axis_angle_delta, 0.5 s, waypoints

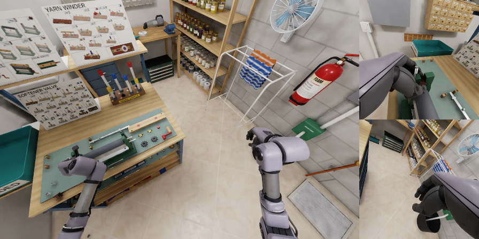R 490 -356 291, 5 -2 -100, 99 -14 5, 16, tips 15 31 124, 22 63 125, 5 62 125, -11 40 66, -27 38 59. L 434 581 180, 58 33 -74, 49 -87 -1, 22, tips 16 -29 124, 22 -66 126, 5 -66 125, -12 -43 55, -28 -40 51. Base. Head 0 55. Camera 232 0 852, 57 0 -82, 0 -100 0

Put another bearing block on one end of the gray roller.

right position: 0.0 0.0 0.0; thumb: 0.0 0.0 0.0; index: 0.0 0.0 0.0; middle: 0.0 0.1 0.1; ring: 0.0 0.0 0.0; little: 0.0 0.0 0.0
left position: -0.1 -0.1 -0.1; rotation: -0.99 0.07 0.07 0.2; gripper: 3.4; thumb: 0.0 0.6 0.0; index: 0.0 -0.6 0.0; middle: 0.0 -0.6 0.0; ring: 0.0 0.0 0.0; little: 0.0 0.0 0.0
base: 0.0 0.0 0.0
